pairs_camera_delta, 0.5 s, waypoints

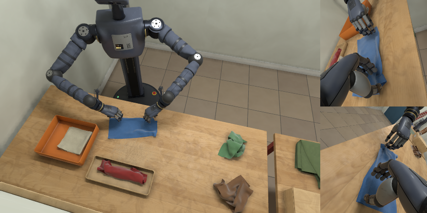R -304 67 1354, 4 58 82, 100 -2 -3, 52, tips 15 13 125, 21 80 125, 4 80 125, -12 81 122, -28 83 109. L -57 70 1346, 1 58 82, 96 -22 15, 31, tips 15 -24 124, 21 -70 125, 4 -71 125, -12 -70 122, -28 -71 109. Base. Camera 1219, -1 -53 -85

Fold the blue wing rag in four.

R: position x=+0 y=+2 z=+3 rotation rx=+0.0 ry=+0.1 rz=-0.1 thumb thumb_x=+0 thumb_y=+0 thumb_z=+0 index index_x=+0 index_y=+0 index_z=+1 middle middle_x=+0 middle_y=+0 middle_z=+0 ring ring_x=+0 ring_y=+0 ring_z=+0 little little_x=+0 little_y=+0 little_z=+0 | L: position x=+7 y=+2 z=+5 rotation rx=-0.1 ry=-0.2 rz=+0.1 grip=-5 thumb thumb_x=+0 thumb_y=-1 thumb_z=-1 index index_x=+0 index_y=+2 index_z=+0 middle middle_x=+0 middle_y=+2 middle_z=+0 ring ring_x=+0 ring_y=+0 ring_z=+0 little little_x=+0 little_y=+0 little_z=+0 | base forward=-1 left=+0 turn_left=+0.0
